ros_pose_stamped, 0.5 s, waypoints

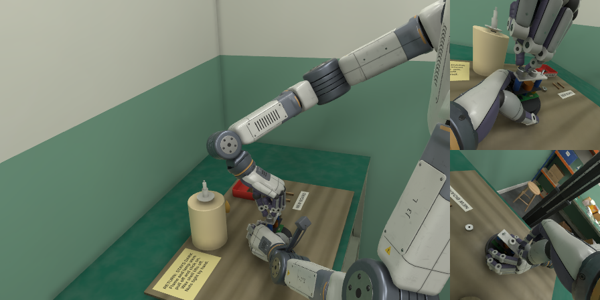R 452 -32 124, 0 0 -100, -97 -25 0, 0, tips 15 35 124, 16 57 125, 7 44 75, -10 40 66, -21 39 59. L 445 -64 35, -2 -87 -50, -97 14 -20, 85, tips 16 3 125, 21 -93 126, 4 -101 125, -13 -105 121, -28 -105 102. Base. Camera 181 749 696, 40 -81 -43, -91 -42 -6
right_pose: {position: {x: 0.4519, y: -0.0318, z: 0.1241}, orientation: {x: 0.791, y: -0.612, z: -0.001, w: 0.000}}
right_gripper: {position: 0.0003}
right_thumb: {thumb_x: 0.0152, thumb_y: 0.0350, thumb_z: 0.1242}
right_index: {index_x: 0.0161, index_y: 0.0569, index_z: 0.1250}
right_middle: {middle_x: 0.0065, middle_y: 0.0436, middle_z: 0.0747}
right_ring: {ring_x: -0.0103, ring_y: 0.0404, ring_z: 0.0658}
right_little: {little_x: -0.0215, little_y: 0.0391, little_z: 0.0594}
left_pose: {position: {x: 0.4450, y: -0.0641, z: 0.0354}, orientation: {x: 0.529, y: -0.685, z: 0.389, w: 0.315}}
left_gripper: {position: 0.0848}
left_thumb: {thumb_x: 0.0157, thumb_y: 0.0028, thumb_z: 0.1246}
left_index: {index_x: 0.0207, index_y: -0.0931, index_z: 0.1259}
left_middle: {middle_x: 0.0041, middle_y: -0.1010, middle_z: 0.1248}
left_ring: {ring_x: -0.0127, ring_y: -0.1046, ring_z: 0.1210}
left_little: {little_x: -0.0277, little_y: -0.1045, little_z: 0.1021}
base: {forward: 0.0000, left: 0.0000, turn_left: 0.000}

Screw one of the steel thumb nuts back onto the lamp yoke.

right_pose: {position: {x: 0.4535, y: -0.0322, z: 0.1179}, orientation: {x: 0.317, y: -0.949, z: -0.003, w: -0.001}}
right_gripper: {position: 0.0017}
right_thumb: {thumb_x: 0.0147, thumb_y: 0.0355, thumb_z: 0.1242}
right_index: {index_x: 0.0152, index_y: 0.0610, index_z: 0.1259}
right_middle: {middle_x: 0.0065, middle_y: 0.0437, middle_z: 0.0750}
right_little: {little_x: -0.0211, little_y: 0.0392, little_z: 0.0595}
left_pose: {position: {x: 0.4457, y: -0.0645, z: 0.0348}, orientation: {x: 0.530, y: -0.685, z: 0.388, w: 0.316}}
left_gripper: {position: 0.0836}
left_thumb: {thumb_x: 0.0146, thumb_y: 0.0015, thumb_z: 0.1245}
left_index: {index_x: 0.0207, index_y: -0.0961, index_z: 0.1259}
left_middle: {middle_x: 0.0044, middle_y: -0.0970, middle_z: 0.1250}
left_ring: {ring_x: -0.0120, ring_y: -0.1027, ring_z: 0.1215}
left_little: {little_x: -0.0276, little_y: -0.1033, little_z: 0.1032}
